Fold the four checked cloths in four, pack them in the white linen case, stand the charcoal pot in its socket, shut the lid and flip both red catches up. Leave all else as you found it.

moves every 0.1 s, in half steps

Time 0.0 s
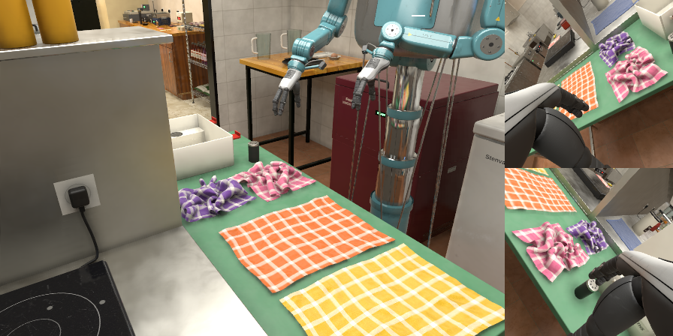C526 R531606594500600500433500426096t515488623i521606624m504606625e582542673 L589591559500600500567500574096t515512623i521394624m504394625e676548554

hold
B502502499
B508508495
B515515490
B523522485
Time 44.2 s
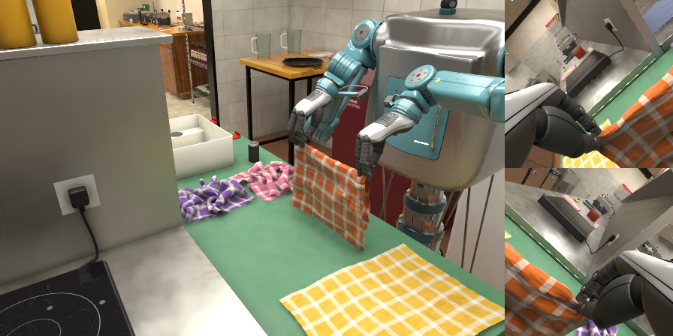C526 R531596486482598490416480449000t514544622i523552624m504553624e554608551 L560596440483598489584521550000t515461625i521448626m503454624e620543392

Le484418515
Le483414521
R494498499500496500500 L499498506e481428525
R478498502500488500500 L495498519500500500500e471460528
R464500503498478501500 L489500534e460486529
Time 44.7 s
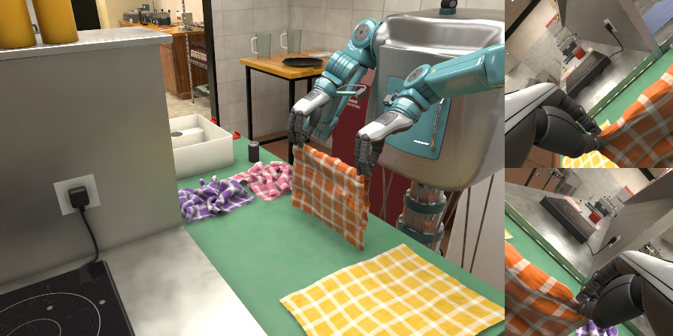C526 R529595486483598489418480446000t514544622i523552624m504553624e553607552 L560595442482598489584521550000t515461625i521448626m503454624e615525397

R460502504497474500500 L487500541498500501500e454502532
R460500504497474500500 L487498541e456502532
R460498504498474501500 L488500540e459502532
R458498502498472501500t505527486 L488500540
R458498502498472501500 L487498541500500503500
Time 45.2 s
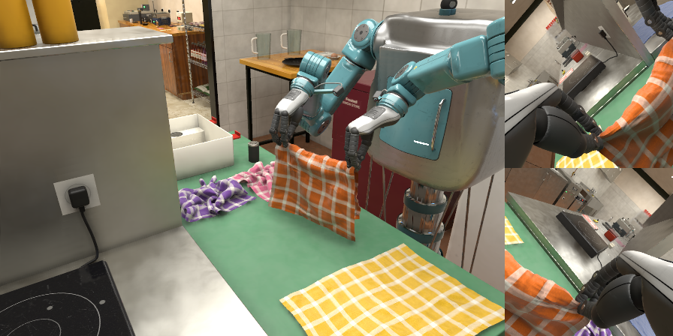C526 R518595486486598484434479428000t514544622i523551624m504553624e548605561 L556595452482598488584522550000t515461625i521448626m503454624e604525406

R460500504498474501500 L487500541
R460500504498474501500 L488500540
R458498502498474501500 L488500540
R458498502498474501500i497483491 L488498540e470502539
R458500502498474501500 L488498540500500503500e471500541
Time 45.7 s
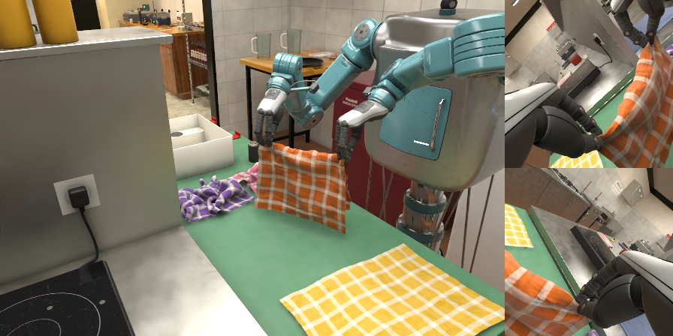C526 R508595487489597480453477414000t514544622i522550624m504554625e543601567 L553595463481597488583523550000t515461625i521448626m503454624e595527415

R458500502497474500500 L487498541e473502537
R460498504497474500500 L488500540e476504534
R460500504498474501500 L488500540
R464500503498476501500 L489500534498502501500
R478500502 L493500521
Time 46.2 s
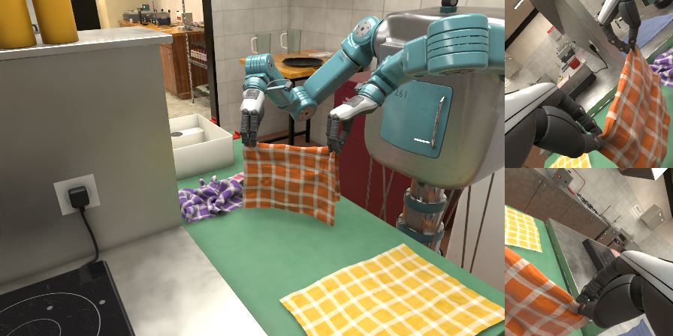C526 R498595487494597477475476406000t513544622i521550624m504554625e538595569 L549595474479597487583524550000t515461625i521448626m503454624e588528425

hold
hold
R500500500
hold
hold
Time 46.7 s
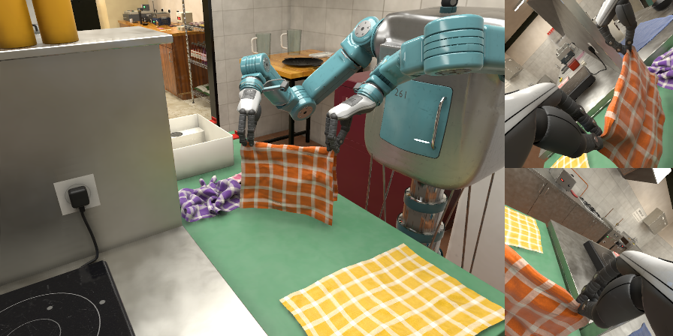C526 R496595487495597476476476406000t513544622i521550624m504554625e537594569 L549595474479597487583525550000t515460625i521447626m503454624e588528426

hold
R499508496501500502500 L501510494502496499500
R498518491503500500500 L498518491502492499500
R497524490 L499522488502492499500
R496522488503498500500 L499522488502492499500
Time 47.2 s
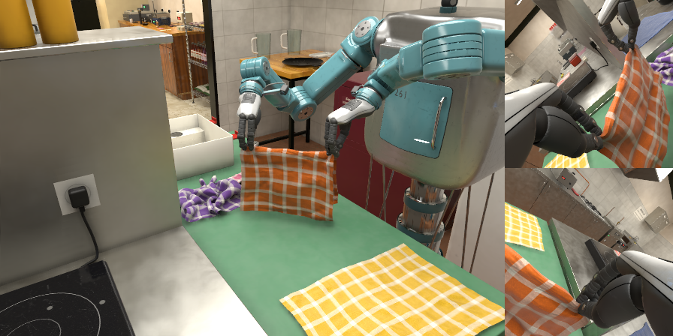C526 R496598486495597477476477406000t513544622i521550624m504554625e538595568 L549598473480597487581524553000t515460625i521447626m503454624e587531425

R497522490503498500500 L499522488502492496500
R497520490503500500500 L499522488502492496500
R497522490 L497522490502492499500
R497522490503500500500 L497522490502490499500
R497522490 L499522488500492497500
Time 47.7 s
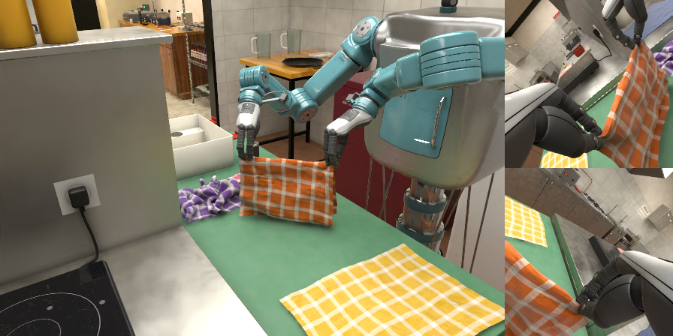C526 R496604483495598480477479405000t513544622i521550624m504554625e538596566 L548604470483598488577521560000t515460625i521447626m503454624e587535425

R497522490503500500500 L499522488502492496500
R497522490504500499500 L497522490503492498500e500510500
R497522490 L497522490502492499500
R497520490503498500500 L497522490502492499500
R498520491 L500520490502492499500
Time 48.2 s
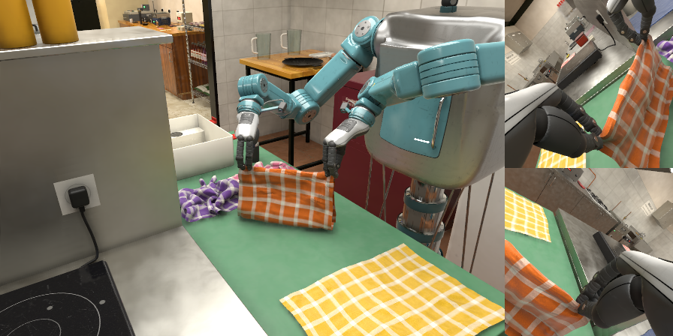C526 R495610480495598483477482404000t513544622i521550624m504554625e539596564 L547610467486598488573518566000t515460625i521447626m503455624e587539424

R499512493 L499512493502494499500
hold
L500500500
hold
hold
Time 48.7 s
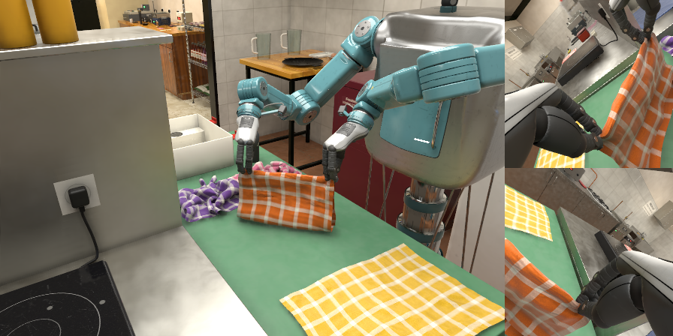C526 R495611480495598483477482404000t513544622i521550624m504554625e539597564 L547611467487598488571517568000t515460625i521447626m503455624e587540424

hold
hold
hold
hold
hold
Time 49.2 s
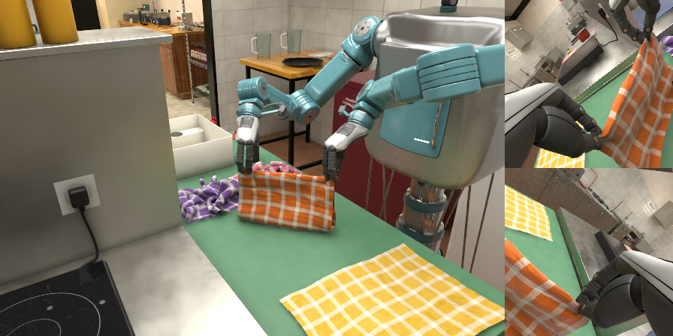C526 R495611480495598483477482404000t513544622i521550624m504554625e539597564 L547611467487598488571517568000t515460625i521447626m503455624e587540424

hold
hold
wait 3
R498498507502502499500 L500498516
R496496514 L501496530499502498500
R496498514 L499498528
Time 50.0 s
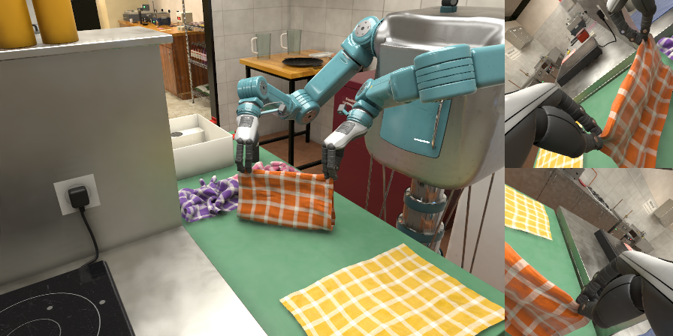C526 R495611481496599483476483404000t513544622i521550624m504554625e539596564 L547611470487598488572517567000t515460625i521447626m503455624e586541427

R498504507 L500504516
R498516501502500499500 L500518503502496499500
R498528497504500499500 L499528498502494499500
R498532497 L499532498502494499500
R496528495503500500500 L498530497503494498500
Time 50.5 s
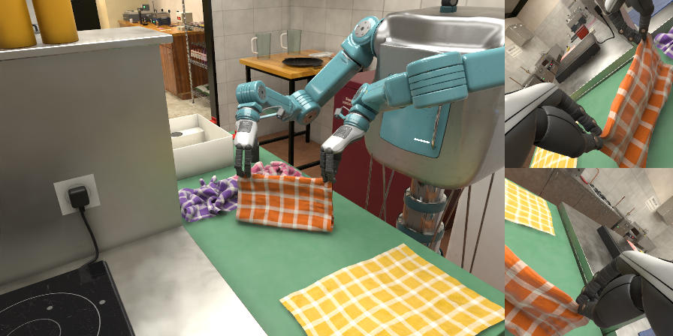C526 R494615481496599485476485404000t513544622i521550624m504554625e540597565 L547616471489599488570516570000t515460625i521447626m503455624e585545429

R497526492 L497526492503494498500e505532493
R497524490503500500500 L496524488502492499500e507534492
R496524485 L498524484502492499500
R495522484503500500500 L495522481502492499500
R494522482504500499500 L494522479503492498500
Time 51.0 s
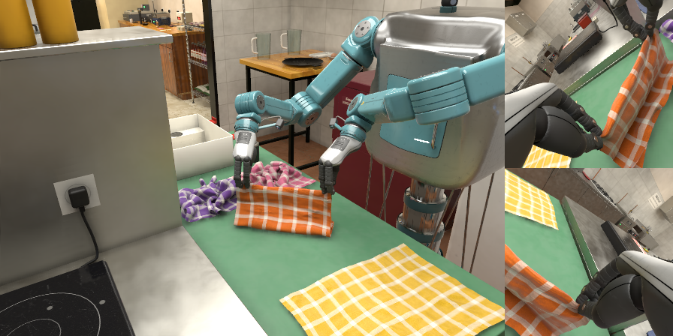C526 R493622479497599487476487404000t513544622i521550624m504554625e541598562 L546622468491599490565514575000t515460625i521447626m503455624e586551427

R494520479 L495522478503492498500
R495520478503500500500 L496520475502492499500
R495520478503500500500 L496520475502492499500
R494520477 L494520477503492498500
R494520477503500498500 L494520477503492498500
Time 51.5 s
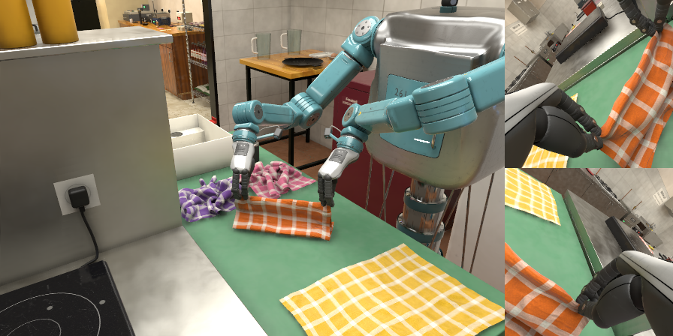C526 R492628473497599490476490404000t513544622i521550624m504554625e540597556 L545628462494599492560510580000t515460625i521447626m503455624e588555424

R494520477504500499500 L493520475502492499500
R495520478 L494520477502492499500
R495520478503500500500 L495518478502492499500
R494518479 L495518478503492498500
R494518479504500499500 L494518477503490498500
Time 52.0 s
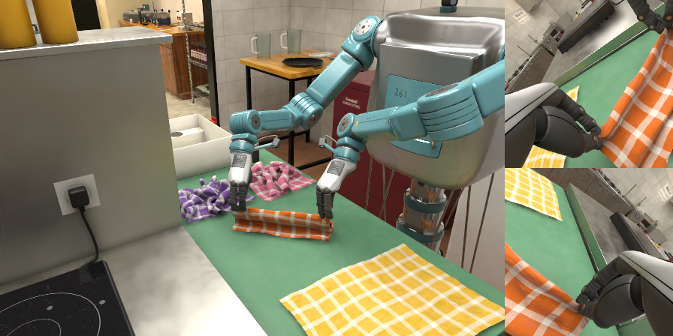C526 R490633467498600493476493403000t513544622i521550624m504554625e540595549 L543633456496600493554508584000t515460625i521447626m503455624e590557422

R494518479 L494520477503490498500
R494518479503500500500 L494520479503492500500
R494520479503500500500 L494518479503492500500e503504495
R493518478503500500500 L494516477502492499500
R495518478504500499500 L494518477503490498500
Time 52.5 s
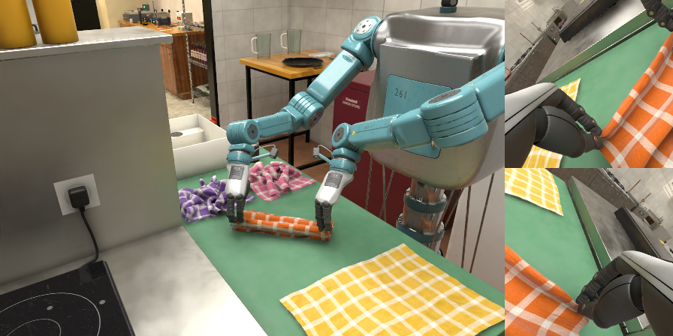C526 R489638462499600496476496403000t513544622i521550624m504554625e539592542 L542638450498600496547505588000t515459625i521447626m503455624e592559421

R494516477 L494518477503490498500
R494518477503500500500 L494518477504492499500
R494518477503500500500 L494518477503492500500
R494518477504500499500 L496516475502492499500
R494516477 L494516477503492498500
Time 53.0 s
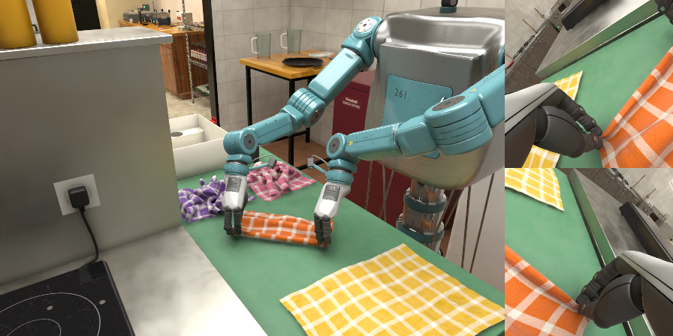C526 R487643456500600499475499403000t513544622i521551624m504554625e538587532 L540643444499600498539502592000t515459625i521447626m503455624e593562419

R494514479503500500500 L495516478503492498500
R497510487 L496510485
hold
L500500500
hold
hold
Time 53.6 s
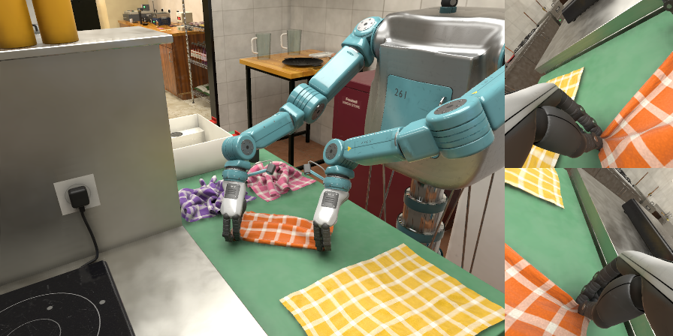C526 R487645453499600500475500403000t513544622i521551624m504554625e538582527 L540645441501600500536500593000t515459625i521447626m503455624e594563419

hold
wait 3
R500486500499498498500 L500486497498500501500
R499470498497498500500 L499470496497500502500
R499462496496500501500 L499460493494502502500e498472491
R501462494494500502500 L501462494494502502500e498470491
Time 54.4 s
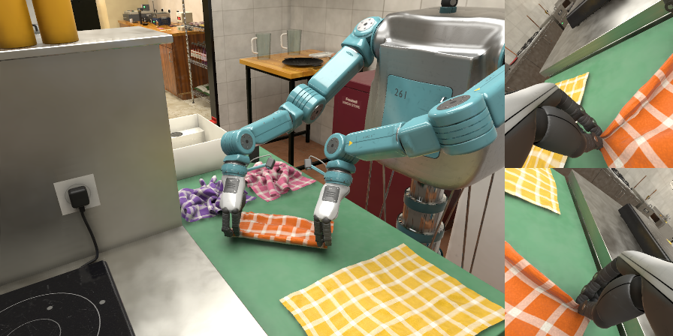C526 R487640452499600498476498403000t513544622i521551624m504554625e538583529 L539640440499600497537503593000t515459625i521447626m503455624e594560417

R501460494493500501500 L499462493496502501500
R499462496494500499500 L499462493496502501500
R499462496496500501500 L499462493494502502500
R499462493496500501500 L499464493494502502500
R499464493494500499500 L499464493497502502500
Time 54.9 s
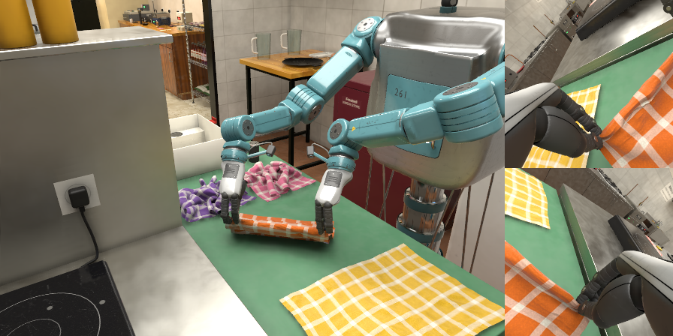C526 R487630450499600493476493403000t513544622i521551624m504554625e537584532 L539630438497600493538508592000t515459625i521447626m503455624e594554415

R499462493493500501500 L501462492497502502500
R499462493 L500462490496502501500e501472492
R499462493496500501500 L500460490496502501500e501470494
R499458488496498501500 L500458490496500501500e504472492
R499454488496498501500 L499456488496500501500e505472491
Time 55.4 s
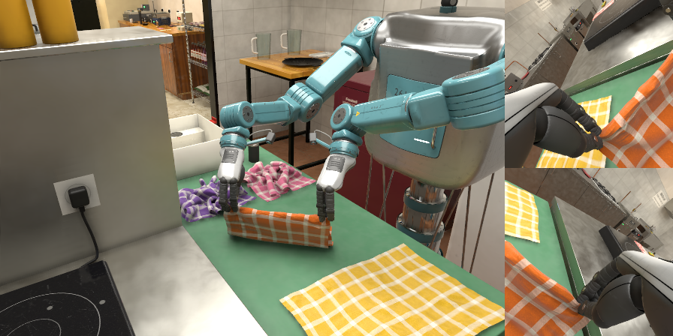C526 R486619448498599488476488404000t513544622i521550624m504554625e536583532 L539619435495599489540512591000t515459625i521447626m503455624e596547412

R500454487496500501500 L499456486496500501500e507472489
R497452487 L499452486496500501500e509470488
R499450486497500502500 L499450486497500502500e508470491
R499452486496500501500 L500452487497500502500
R499454486 L500454484496500501500
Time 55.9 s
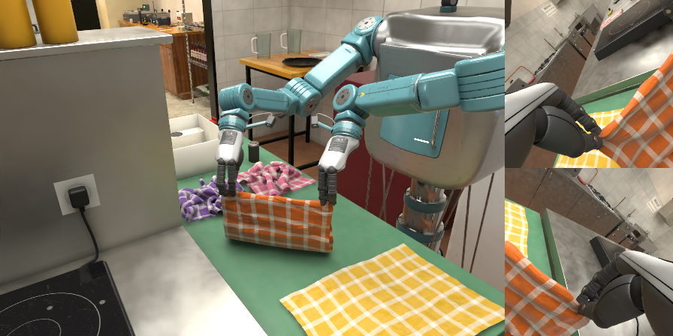C526 R486606444497599485477485404000t513544622i521550624m504554625e534578530 L539606432493599486539515591000t515459625i521447626m503455624e598539409

R500458487497500500500 L499458486
R499460488496500501500 L499462488496500501500
R498464491496500501500 L500464490
R498470491496500501500 L500470490497500502500
R499476493 L501476492497500502500
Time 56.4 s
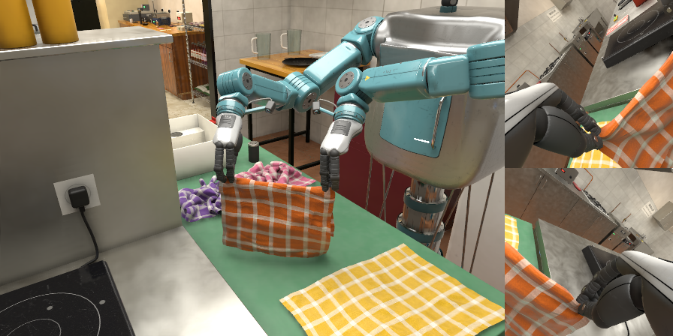C526 R486596441497598482477481405000t513544622i521550624m504554625e533574528 L539596428492598483539519590000t515459625i521447626m503455624e600534408

R499486496497500502500 L501484494496500501500
L500494500
R502508509 L502508509
R505520516 L505522516e489504511
R506532523499500498500 L507532522e484514515
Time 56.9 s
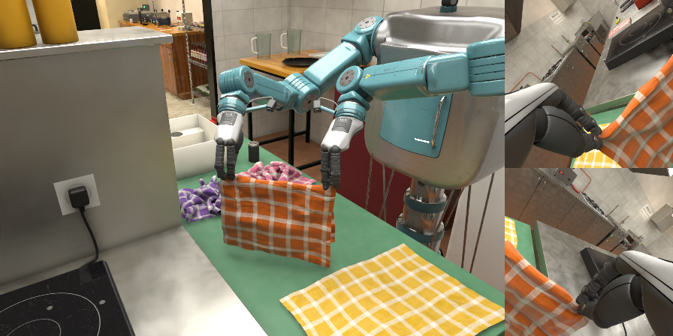C526 R486597442496598480477480405000t513544622i521550624m504554625e533576529 L539597429492598481539520590000t515459625i521447626m503455624e599534408

R507534528 L508534527e484518515
R507534528500500500500e502530534 L508534527
R507530525e496520537 L507530525
R509530524e496518534 L507530525500502500500
R507528525502500499500e498518532 L507528525
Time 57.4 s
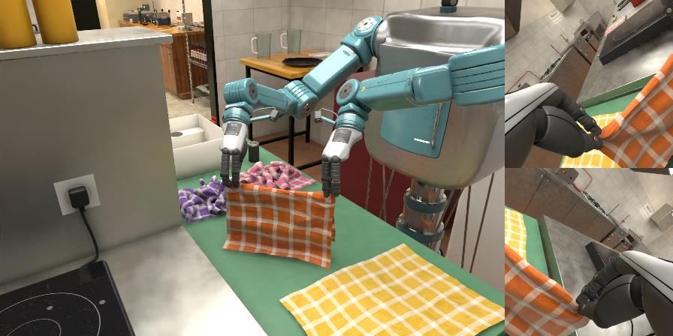C526 R488605449496598480477480405000t513544622i521550624m504554625e533583538 L541605436492598481540521589000t515459625i521447626m503455624e595539412

R507528525e501518530 L507528525502502499500
R507528525 L507528525
R507528525 L507528525503502500500
R507528525502500499500 L507528525
R505528526 L505526526502502499500
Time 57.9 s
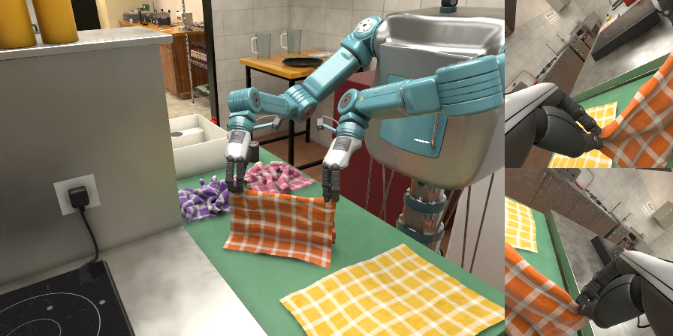C526 R490612456496598481476481405000t513544622i521550624m504554625e534588545 L543612443492598483541519589000t515459625i521447626m503455624e593544416

R507528528 L505526526
R507526528 L507528528500502500500
R505526526503500500500 L508528527500502500500
R507526525 L508526527502502499500
R507528525 L507526525502502499500
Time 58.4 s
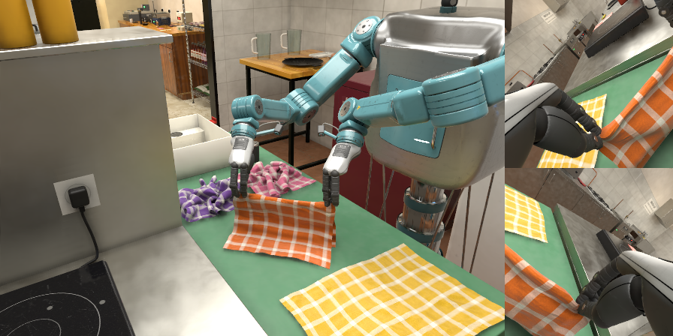C526 R492620463496598483476482404000t513544622i521550624m504554625e536593552 L545620450492598484543518589000t515459625i521447626m503455624e590550421

R507528528 L505526526
R507528528502498499500 L507528528503502500500
R505526526 L508528527e492514519
R507526525502500499500 L507528525502502499500
R508526527 L505526526
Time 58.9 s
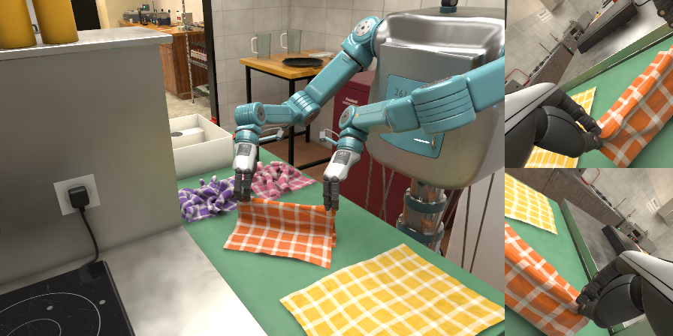C526 R494627470497599483477483404000t513544622i521550624m504554625e539596559 L546627457492599485544517588000t515459625i521447626m503455624e588555426

R507526528 L507526528500502500500
R505526526503500500500 L508526527502502499500
R505526526 L505526526502502499500e499530518
R507528528 L505526526e505544516
R507526528 L507526528503502500500e508548514
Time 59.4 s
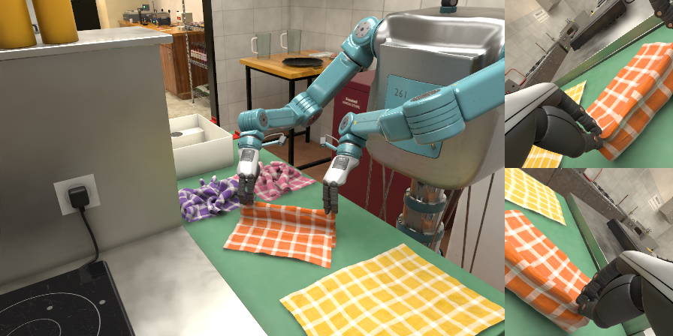C526 R495634477497599485476485404000t513544622i521550624m504554625e542599565 L548634464493599486545516588000t515459625i521447626m503455624e587563431

R508526527502500499500 L508526527e511548514
R508526527 L507526528e512546519
R507526525 L507526528500502500500e513546520
R507526528502500499500 L507526528e515544519
R507526528 L505526526502502499500e515544519
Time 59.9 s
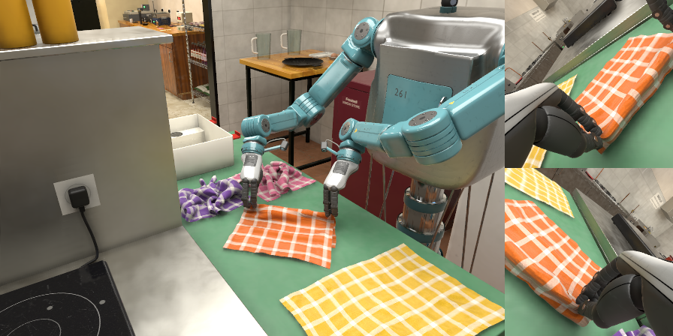C526 R497641484498599486476486404000t513544622i521550624m504554625e545601571 L550641472493599487547515587000t515459625i521447626m503455624e590575436

R505524526503500500500 L507524525e515540519
R504516518 L505514516e510524513
hold
hold
hold
Rt506526487 L500502500t505466483
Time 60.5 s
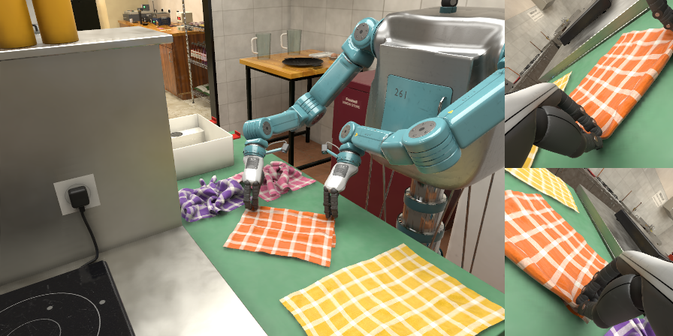C526 R498644488497599487476487404000t513544622i521550624m504554625e547602574 L551644475493599488547514587000t515459625i521447626m503455624e592581439

R502500499502500499500t504515492i499492495m501496497 L500502500502498499500t503478490i499515493m502500498e508510497
R500500497503500500500t503496500i500507500m501506500 L500502500504498499500t501499498i500497499m500488501e512516496
R499500498503500500500t502483502i500514501m500513501 L502502499503498498500t500514500i499486500m500481502e512516496
R500500500503500500500t503481503i500516502m500512501 L500500500503498498500t500518501i498484500m501486500e510512497
R501502502504500499500t501485502 L500502500m501488500e510512500
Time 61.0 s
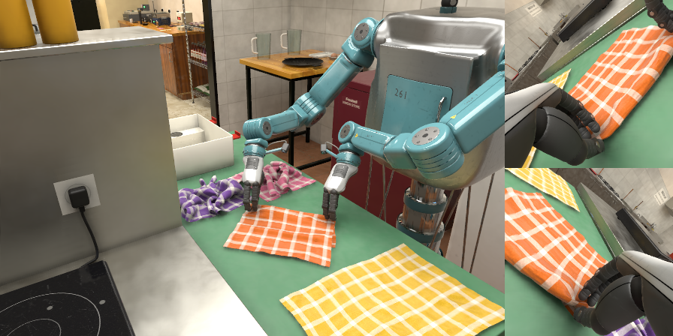C526 R498644488498599489476489404018t515531624i521563625m504565625e546602574 L551644475495599490546511588016t515468624i521437626m504438625e595584438

Rt500494501i500504501m500502500 L500502500503498500500t500506500i500496500m501494500e510512500
R502500499503500500500t500499500 L500502500504498499500t500501500e509512498
Ri500499500 Le506508498
hold
hold
hold
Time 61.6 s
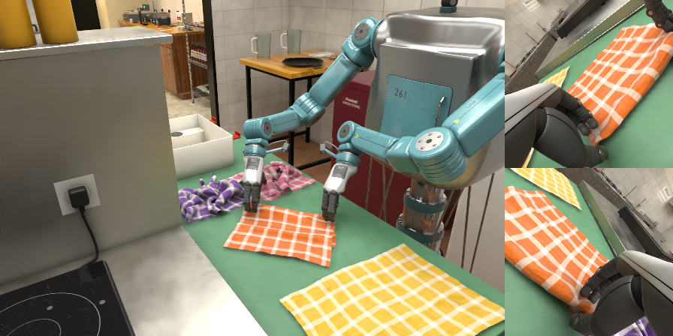C526 R498644488498600491476491403026t515526624i521567626m504567625e546602573 L551645475496600493545508589026t515474625i521433626m504432625e596586438

R498486501503500498500 L500484500502496499500e504506499
R498472501506500498500 L499468498503494498500e506506498
R497470500506500498500 L499468498505492496500e496492495
R499476498506500498500 L498476497505490496500e485476494
R499488498508500497500 L497486492506488498500e488480494
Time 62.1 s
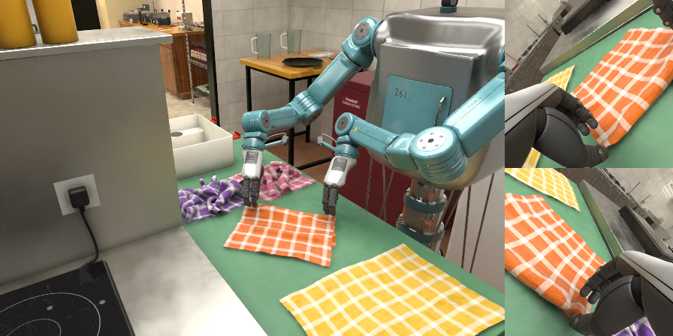C526 R498639488499600495476495403026t515526624i521567626m504567625e543600572 L550639475498600496540505592026t515474625i521433626m504432625e596584437

R496494495506500498500 L494494487504488499500e495490494
R495498491506500498500 L491500479504486499500e497490490
R494500489504500499500 L489500473504486499500e497490487
R495500491503500500500 L492500481503490498500
hold
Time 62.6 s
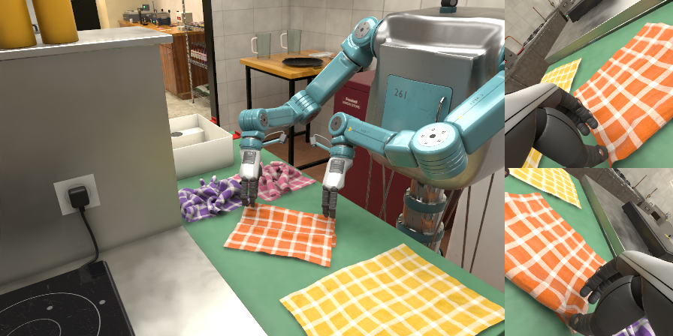C526 R497638487501600500476500403026t515526624i521567626m504567625e541598568 L549638470500600500529500596026t515474625i521433626m504432625e595582434

hold
hold
L500500500
R498504497 L497504500500498500500
R498512491 L491512502500494500500
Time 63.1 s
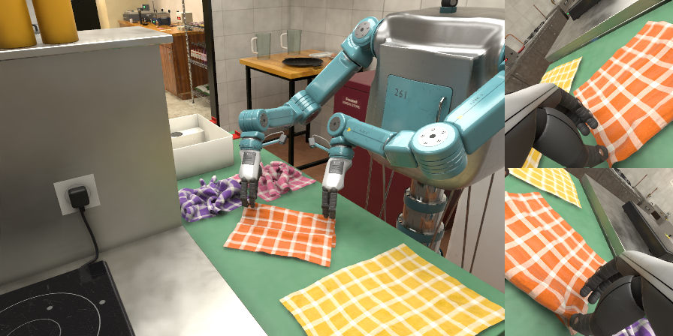C526 R497639486500600500476500403026t515526624i521567626m504567625e541598568 L548639470500600500528500596026t515474625i521433626m504432625e595582435

R499518488 L490518503501494502500
R499520493 L492520503501494502500
R500522497 L497522500
R502524499 L500522500500498500500
R500518500 L500518500
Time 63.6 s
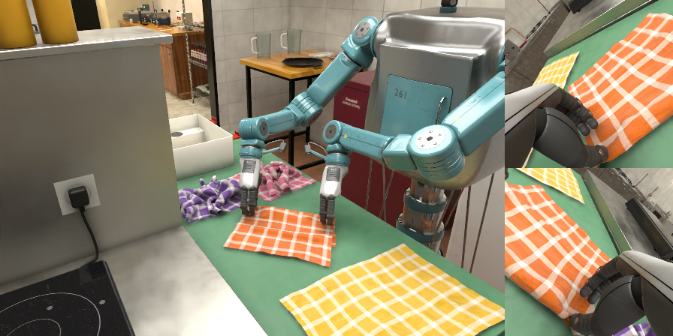C526 R497644485500600500476500403026t515526624i521567626m504567625e542599566 L547644471500600500524500597026t515474625i521433626m504432625e595584437

R500508500
hold
L500500500
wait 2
R500502500 L500502500
R500506500 L500504500
R500508500 L500506500
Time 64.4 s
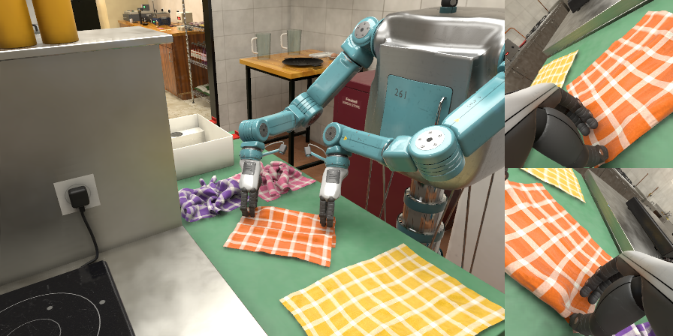C526 R497645485500600500476500403026t515526624i521567626m504567625e542600566 L547645471500600500524500597026t515474625i521433626m504432625e596585438

R500506500 L500506500
R500506500
R500506500 L500504500
L500506500
Rt499500500 L500508500m499500500
hold
Ri500501499m500501500
hold
Lt500499500
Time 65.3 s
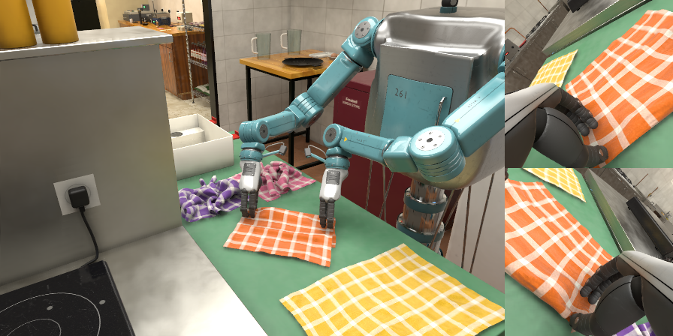C526 R497646484500600500476500403026t515526624i521567625m504567625e543600566 L547646471499600500524500597026t515474625i521433626m504433625e596585438

Lm500500501
Rt500505500i500497500m500496500 Lt500494500i500506500m500504501
R500506500500498500500 L500506500
Rm500496500 Lt500494500i500506500m500505500
Rt500504500i500497500m500496500 Lt500495500i500506500m500505500
Rt500504500m500496500 Lt500495500i500506500m500505500
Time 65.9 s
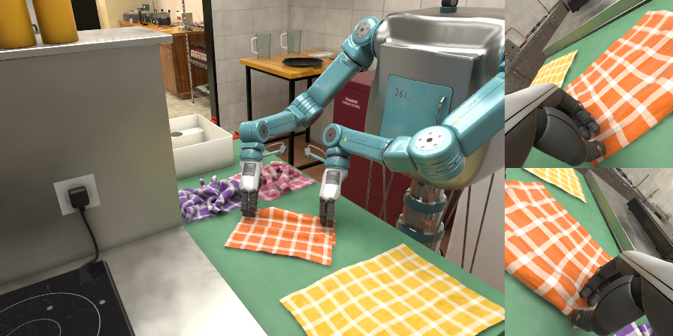C526 R497646484500600500477500403016t515531624i521563625m504562625e542600566 L547646471499600500524500597012t515467625i521441626m504440625e596585438

Rt500504500i500497500m500496500 L500504500t500495499i500507499m500505500
Rt500504500i500497500m500496500 Lt500494499i500507499m500505500
Rt500504500m500496500 Lt500495500i500506500m500505500
Rt500505500i500497500m500496500 L500506500i500505500m500504500
Rt500505500i500497500m500495500 Lt500495500i500507499m500505500
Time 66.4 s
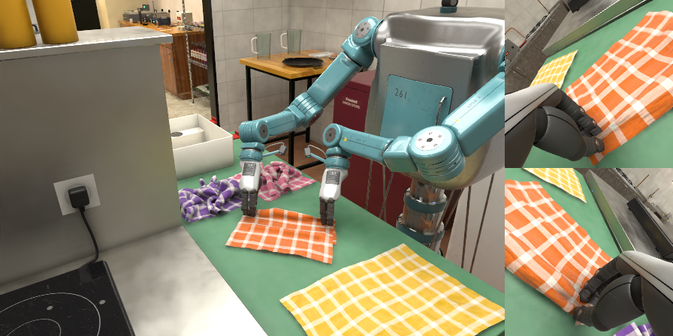C526 R497646484500600500477500403007t515536625i521560625m504556625e542600566 L547646471499600500524500597001t515463625i521448626m504446625e596585438

Rt500505499i500496500m500495500 L501506502t500497499m500505500
Rt500506499i500496500m500495500 Lt500498499i500503499m500506500
Rt500505500i500496500m500495500 Lt501489497i499507498m500502499
Rt500501500i500495500m500495500 L501506502t502475491i498515494m501505496
Ri500495500 Lt504464484i497522489m501508494
